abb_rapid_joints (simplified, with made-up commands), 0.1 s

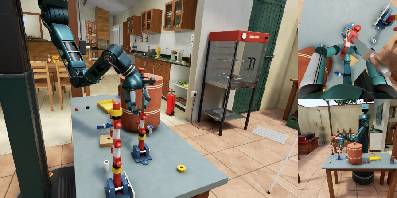R joints 63 32 93 33 -92 125, 364 -443 193, 7 -19 -98, -100 1 -7, 11, tips 0 -20 152, 8 5 149, -10 6 150. Torso joints 682. Base. Camera 127 -1066 456, 40 87 -30, 91 -41 4
MoveAbsJ [63.5,31.7,93.1,33.5,-92.0,124.7], v10, fine, tool0;
g_MoveTo 10.9;
Set_thumb [0.0,-19.6,152.5];
Set_index [8.2,4.7,148.9];
Set_middle [-10.5,6.1,150.3];
Set_torso [681.6];
Set_base [0.0,0.0,0.0];

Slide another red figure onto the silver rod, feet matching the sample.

MoveAbsJ [63.5,31.7,93.0,33.5,-92.0,124.7], v10, fine, tool0;
g_MoveTo 15.1;
Set_thumb [0.0,-21.6,151.4];
Set_index [11.2,6.7,148.9];
Set_middle [-12.1,6.9,150.3];
